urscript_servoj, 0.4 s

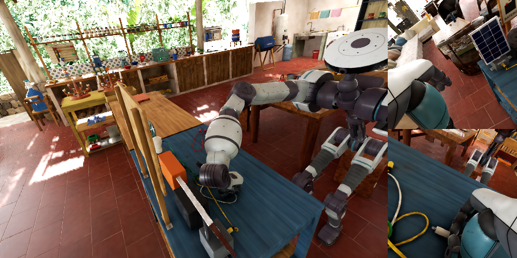R joints 138 10 -124 59 -47 103 41, 802 -74 1, 4 -16 -99, -100 -4 -3, 0, tips 24 45 134, 28 64 136, 9 55 88. L joints 117 59 -32 113 74 -113 39, 658 356 381, 0 0 -100, -100 0 0, 119, tips 21 14 152, 30 -130 154, 6 -130 154. Torso joints 275. Base. Camera 1157 395 676, -37 -79 -48, -87 48 -11
servoj([2.4086, 0.1685, -2.1696, 1.0323, -0.8161, 1.7913, 0.7097]) # right
rq_move(255) # right
set_thumb([0.024, 0.045, 0.134]) # right
set_index([0.028, 0.064, 0.136]) # right
set_middle([0.009, 0.055, 0.088]) # right
servoj([2.0443, 1.0233, -0.5577, 1.9674, 1.2993, -1.9651, 0.6851]) # left
rq_move(0) # left
set_thumb([0.021, 0.014, 0.152]) # left
set_index([0.030, -0.130, 0.154]) # left
set_middle([0.006, -0.130, 0.154]) # left
set_torso([0.275])
set_base([0.000, 0.000, 0.0000])

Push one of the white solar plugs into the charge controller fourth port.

servoj([2.4956, 0.2111, -2.1886, 1.1117, -0.8528, 1.8202, 0.6044]) # right
set_thumb([0.024, 0.049, 0.132]) # right
set_index([0.028, 0.061, 0.134]) # right
set_middle([0.009, 0.055, 0.086]) # right
servoj([2.0552, 1.0194, -0.5570, 1.9656, 1.3011, -1.9731, 0.6863]) # left
set_torso([0.272])
set_base([0.000, 0.000, -0.0002])
